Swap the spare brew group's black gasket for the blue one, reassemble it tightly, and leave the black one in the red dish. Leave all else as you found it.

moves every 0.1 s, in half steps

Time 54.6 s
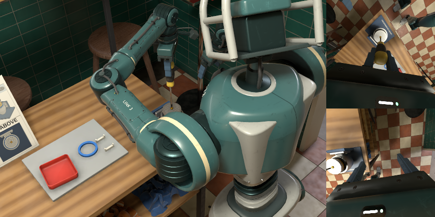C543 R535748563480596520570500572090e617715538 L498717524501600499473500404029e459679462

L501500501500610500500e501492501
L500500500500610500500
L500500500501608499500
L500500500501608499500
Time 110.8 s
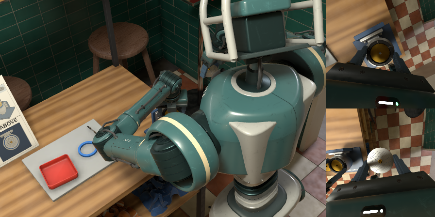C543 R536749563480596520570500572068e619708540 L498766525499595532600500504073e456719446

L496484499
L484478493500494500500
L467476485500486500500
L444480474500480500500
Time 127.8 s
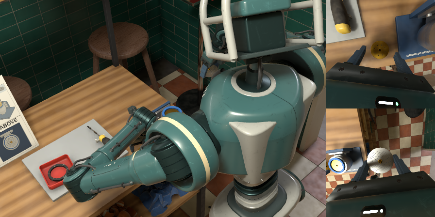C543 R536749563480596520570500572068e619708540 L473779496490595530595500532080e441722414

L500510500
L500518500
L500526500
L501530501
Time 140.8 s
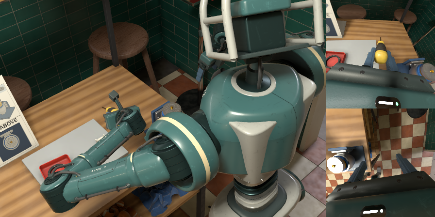C543 R534749561479596519569500573086e618709541 L449741504460555573590507543029e432709398

R520498522 L527430523471516489500
R509498511500502500500 L536426515471514489500
L544424506471514489500
L552430500469514489500
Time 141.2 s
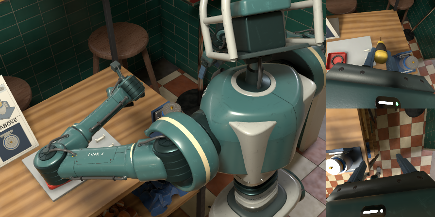C543 R536749563480596519570500572086e619707540 L458725506473573563595509531029e429697410

R500500500 L555438497469512489500
L555448503470510491500
L554452510472510492500
L554458521470510491500
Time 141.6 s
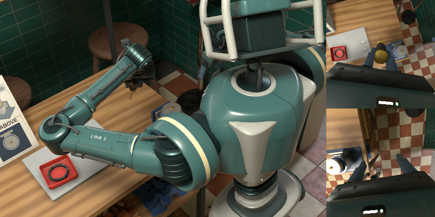C543 R536749563480596520570500572086e619707540 L470714508483587546597508521029e431686425

L557464530470510491500
L562468537470510491500
L566474538467510491500
Re500500500 L567482540467510491500e563462585
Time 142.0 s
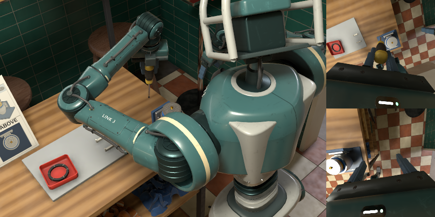C543 R536749563480596520570500572086e619707540 L484707515492597524599505512029e441678444

L567490540470510491500e565452574
L564500537472508492500e566466564
L556510531476508493500
L539520523483506495500
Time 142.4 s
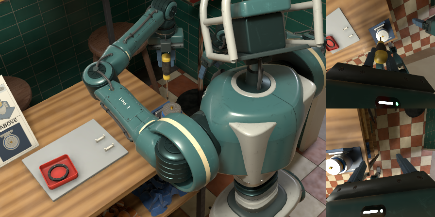C543 R536749563480596520570500572086e619708541 L497708523499600504600501505029e455672459

L522526515490502496500
L510522507
L504516501
L500508500500500500500
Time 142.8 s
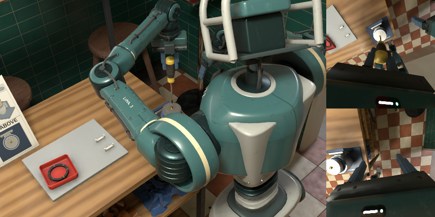C543 R535749563480596520570500572086e619708541 L499713524500600501600500504029e459674462

L500502500
hold
hold
hold
L499502499500496500500
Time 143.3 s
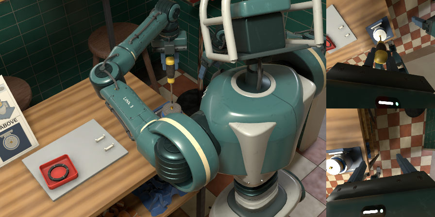C543 R536749563480596520570500572086e619708541 L499713524500600501600500505029e459674462

L499506499500488500500
L499510499500480500500
L497512497500476500500
L497510497500478500500
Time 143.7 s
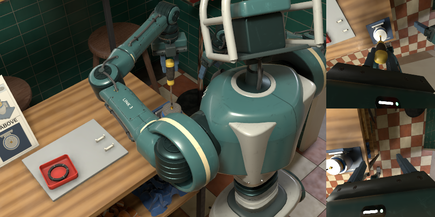C543 R536749563480596520570500572086e619708541 L499715524500600501598500520029e458676462

L499506499500480500500
L500502500500460500500
L501500501500436500500
L501500501500412500500e501496501
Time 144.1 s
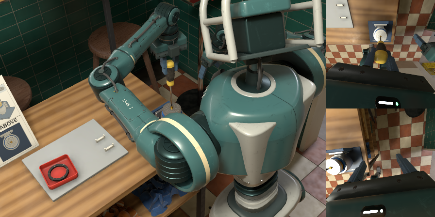C543 R536749563480596520570500572086e619708541 L499716524500600501584500554029e458677462

L501500501500398500500
L500498500499392501500
L501500501499392501500
L501500501500392500500e503498503
